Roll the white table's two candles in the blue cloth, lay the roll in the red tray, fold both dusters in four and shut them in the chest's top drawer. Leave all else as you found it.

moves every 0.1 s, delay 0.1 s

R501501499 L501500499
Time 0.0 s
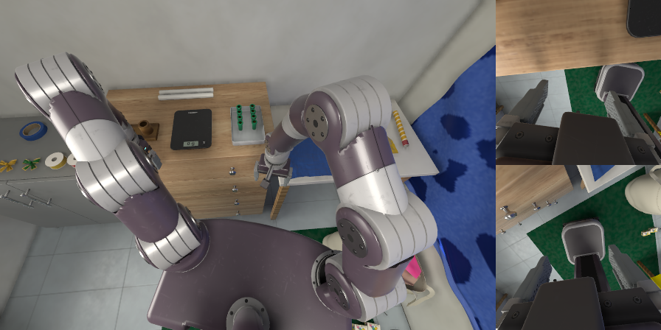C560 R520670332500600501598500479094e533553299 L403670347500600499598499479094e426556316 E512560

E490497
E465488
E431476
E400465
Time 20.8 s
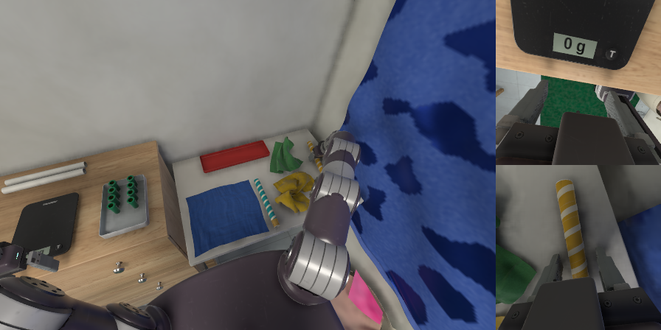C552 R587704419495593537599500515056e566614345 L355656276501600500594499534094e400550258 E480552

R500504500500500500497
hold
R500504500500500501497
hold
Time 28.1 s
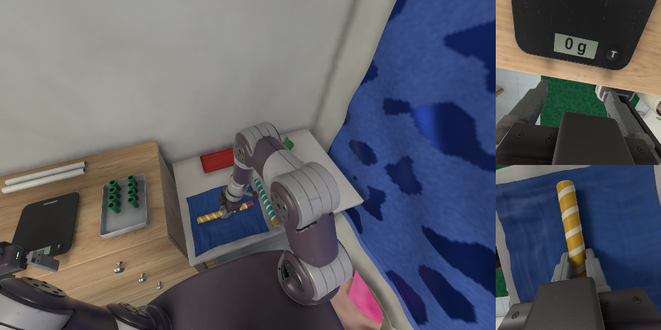C552 R473703343465593488467500594025e505586328 L355656276501600500594499534094e401550258 E480552

hold
hold
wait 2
R501501499500501500509
hold
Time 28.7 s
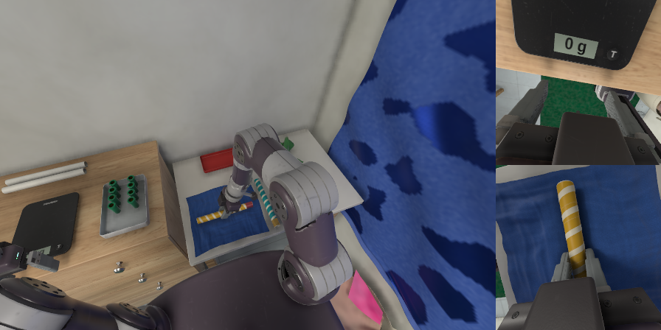C552 R473704343465593488467500595025e505586328 L355656276501600500594499534094e401550258 E480552

hold
hold
R501501500500500500513
hold
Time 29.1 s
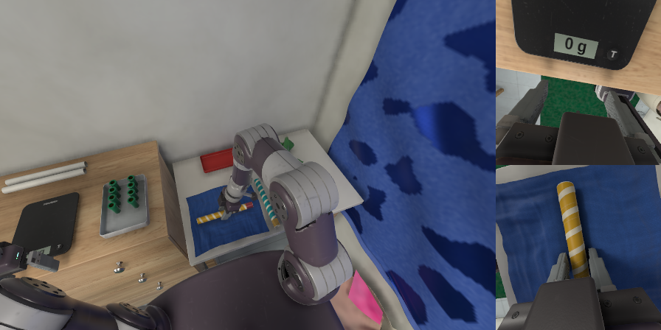C552 R472704343465593488468500595046e505586328 L355656276501600500594499534094e401550258 E480552

hold
hold
R507483501501501500500
R512467503501502499505
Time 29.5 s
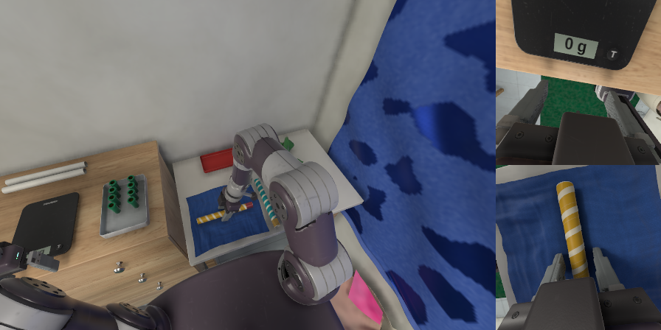C552 R474701343465593489469500595047e506584328 L355656276501600500594499534094e401550258 E480552

R514466504501504498500
R514475504500505497500
R515485504500509497500
R515493505499513497500
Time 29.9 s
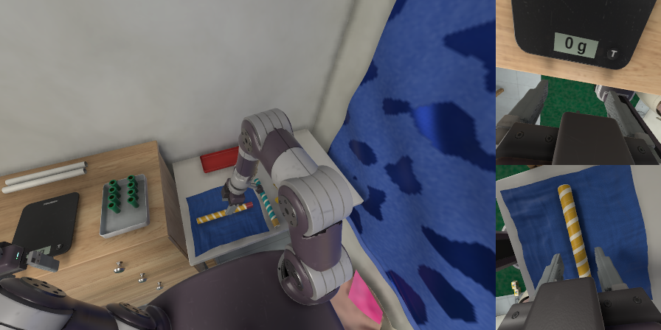C552 R479690345467594493477500597052e510572325 L355656276501600500594499535094e401550258 E480552

R515496505499515496500
R516497504499516496500
R516497505499517496500
R516498505499517496500
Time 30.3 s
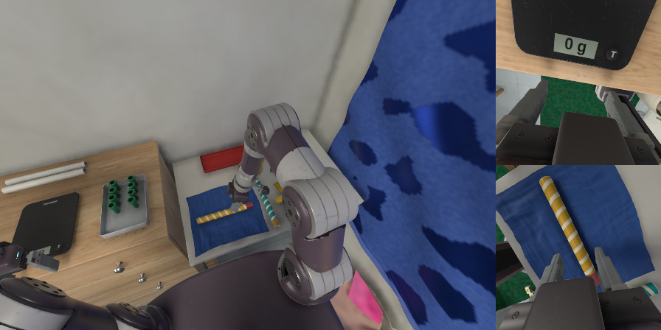C552 R485688348471596498501502600052e512569325 L355656276501600500594499534094e401550258 E480552

R517498505499517495500
R517498505499518495500
R517499505499519495500
R518499505499519495500
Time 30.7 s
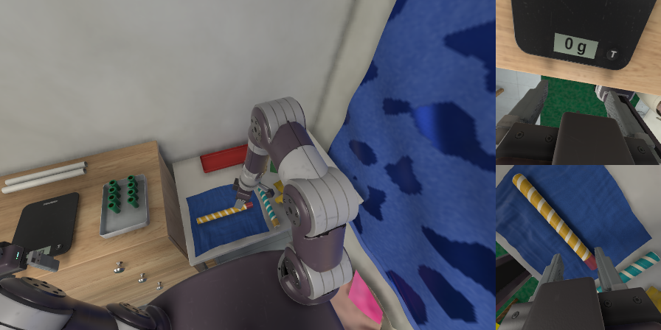C552 R491687350477597503524503597052e514567325 L355656276501600500594499534094e401550258 E480552

R519500505499519495500
R518500505499518496500
R518501504499518496500
R519501504500519495500
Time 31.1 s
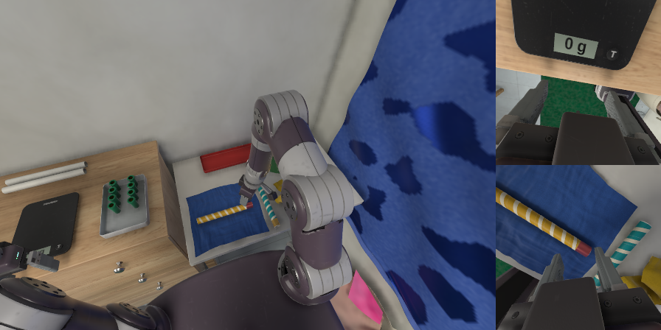C552 R499686352485599507550502586052e515564327 L355656276501600500594499534094e401550258 E480552

R518502504499518495500
R518503503498517497500
R518505503497517497500
R518506502497517497500
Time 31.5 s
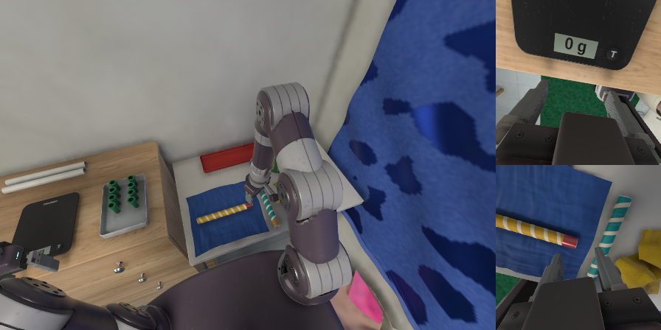C552 R506686354492599507572501570052e516563332 L355656276501600500594499534094e401550258 E480552

R516508502497515498500
R516507503497515498500
R516508502497515497500
R515509502497514497500
